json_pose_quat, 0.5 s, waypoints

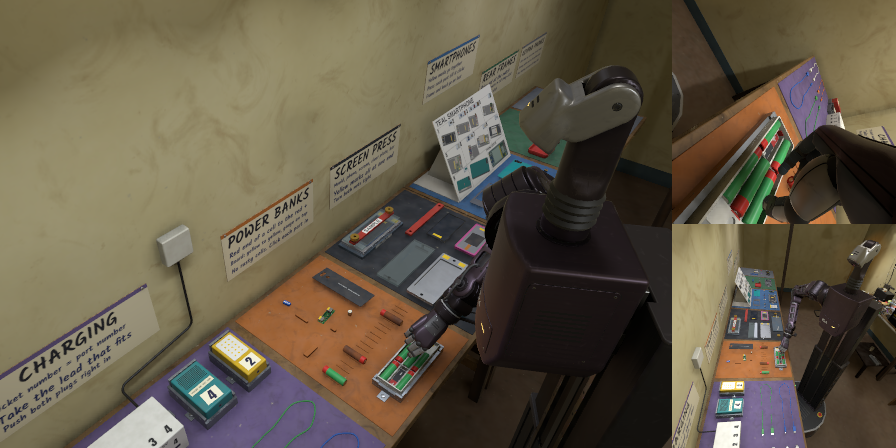R 186 -247 882, 36 -22 -91, 51 86 0, 14, tips 13 20 104, 13 58 105, 5 36 62, -8 34 55, -18 33 50. Base. Camera 275 568 1885, 10 -78 -62, -99 -15 2
{"arm": {"position": [0.186, -0.247, 0.882], "rotation": [0.209, 0.260, 0.941, -0.057], "gripper": 0.014, "thumb": [0.013, 0.020, 0.104], "index": [0.013, 0.058, 0.105], "middle": [0.005, 0.036, 0.062], "ring": [-0.008, 0.034, 0.055], "little": [-0.018, 0.033, 0.050]}, "base": [0.000, 0.000, 0.000]}

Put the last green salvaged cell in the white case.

{"arm": {"position": [0.369, -0.173, 0.859], "rotation": [0.304, 0.257, 0.913, -0.088], "gripper": 0.023, "thumb": [0.013, 0.014, 0.104], "index": [0.013, 0.064, 0.105]}}
